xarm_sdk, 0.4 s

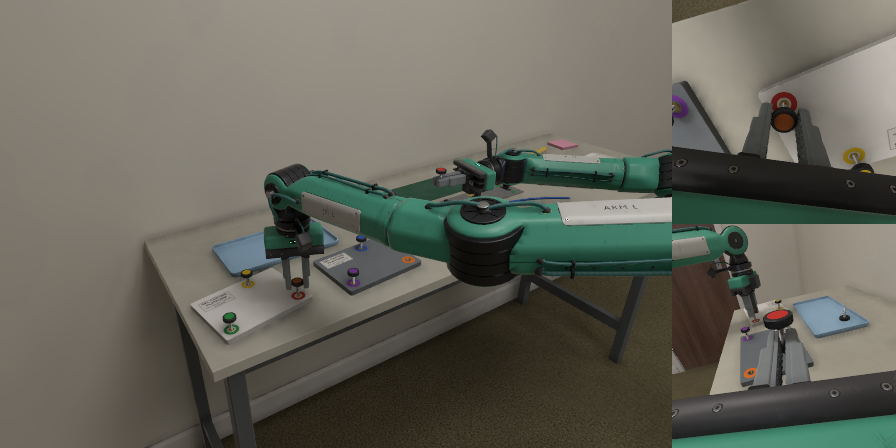R 750 244 147, 17 99 -1, 99 -17 0, 5. L 696 663 46, 1 0 -100, 40 92 0, 24. Camera -41 1001 590, 77 -45 -46, -52 -85 -3
right.set_servo_cartesian([749.9, 244.3, 147.0, 166.6, -89.5, 93.8])
right.set_gripper_position(36)
left.set_servo_cartesian([696.0, 662.9, 46.0, -179.9, 0.4, 156.2])
left.set_gripper_position(183)

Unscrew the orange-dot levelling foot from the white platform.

right.set_servo_cartesian([749.9, 244.3, 147.0, 167.5, -89.5, 92.9])
right.set_gripper_position(34)
left.set_servo_cartesian([696.0, 662.5, 46.2, -179.7, 0.0, 208.0])
left.set_gripper_position(150)
